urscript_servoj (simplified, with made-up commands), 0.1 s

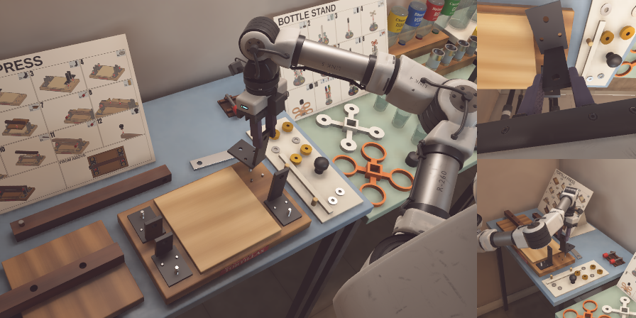R joints 60 109 -85 102 -65 103 23, 678 -75 961, -22 -9 -97, 34 -94 0, 35. Torso joints 563. Base. Camera 145 398 1666, 53 -41 -74, -50 -86 12
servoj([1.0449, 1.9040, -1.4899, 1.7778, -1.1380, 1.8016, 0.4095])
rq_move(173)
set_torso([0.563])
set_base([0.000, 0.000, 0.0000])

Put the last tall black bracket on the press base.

servoj([1.1255, 1.9165, -1.4850, 1.8714, -1.0742, 1.7430, 0.6537])
rq_move(255)
